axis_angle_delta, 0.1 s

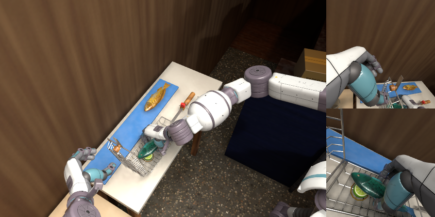R 729 221 41, 7 0 -100, 100 -1 7, 48, tips 22 25 153, 34 93 154, 9 93 154. L 666 520 389, 14 -80 -59, -99 -16 -1, 58, tips 21 -19 153, 30 -97 154, 6 -97 154. Base. Camera 260 701 1167, 40 -47 -79, -75 -66 1

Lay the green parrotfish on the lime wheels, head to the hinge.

right position: 0.0 0.1 -0.1; rotation: 0.00 0.00 1.00 2.0; gripper: 3.1; thumb: 0.0 0.4 -0.1; index: -0.1 -0.4 0.0; middle: 0.0 -0.3 -0.1
left gripper: 5.8; thumb: 0.0 0.0 0.0; index: 0.0 0.1 0.0; middle: 0.0 0.0 0.0
base: 0.0 0.0 0.0
